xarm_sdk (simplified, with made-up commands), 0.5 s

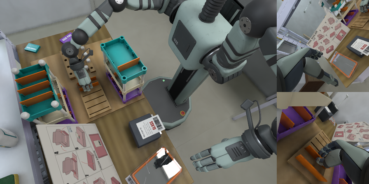R 600 -44 851, -1 0 -100, -6 100 0, 10, tips 13 28 104, 18 50 105, 3 52 105, -10 51 102. L 341 447 1118, 0 0 -100, -100 0 0, 81, tips 13 10 103, 18 -89 104, 3 -89 105, -11 -90 102. Base. Camera 575 385 1576, -24 -37 -90, -91 41 8
right.set_servo_cartesian([599.9, -43.5, 851.1, -179.8, -0.4, -176.8])
right.set_gripper_position(110)
right.move_thumb(13.0, 28.3, 104.0)
right.move_index(17.9, 50.3, 104.8)
right.move_middle(3.3, 52.3, 104.7)
right.move_ring(-10.3, 51.3, 102.0)
left.set_servo_cartesian([341.2, 447.0, 1117.7, 179.9, -0.1, -90.0])
left.set_gripper_position(850)
left.move_thumb(12.6, 10.3, 103.3)
left.move_index(17.7, -89.0, 104.3)
left.move_middle(3.3, -89.5, 105.3)
left.move_ring(-10.6, -90.1, 102.1)
base.move(0.0, 0.0, 0.0)

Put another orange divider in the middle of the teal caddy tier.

right.set_servo_cartesian([599.0, -43.0, 847.9, -179.8, -0.3, -176.8])
right.set_gripper_position(36)
right.move_thumb(13.1, 32.1, 104.4)
right.move_index(17.9, 45.6, 104.8)
right.move_middle(3.3, 46.8, 104.8)
right.move_ring(-10.3, 46.6, 101.9)
left.set_servo_cartesian([341.0, 446.8, 1117.8, 179.9, 0.0, -90.0])
